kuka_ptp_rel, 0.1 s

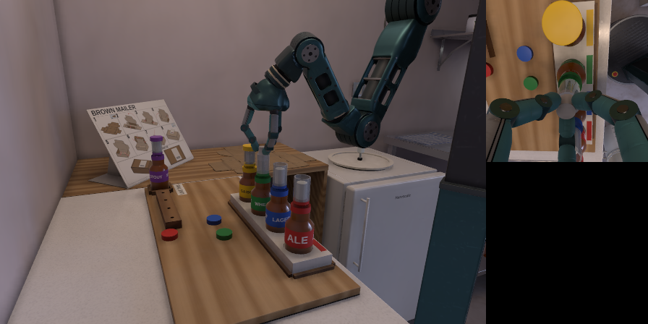R joints -68 20 123 -28 -105 -157, 285 353 1129, 8 4 -100, -88 -46 -9, 16, tips 0 -16 152, 13 7 152, -15 9 152. Torso joints 835. Base. Camera -162 963 1314, 62 -73 -28, -77 -64 0

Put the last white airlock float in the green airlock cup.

PTP_REL {A1 -0.02, A2 -0.03, A3 -0.08, A4 0.00, A5 0.08, A6 0.05}
GRIP(0.7)
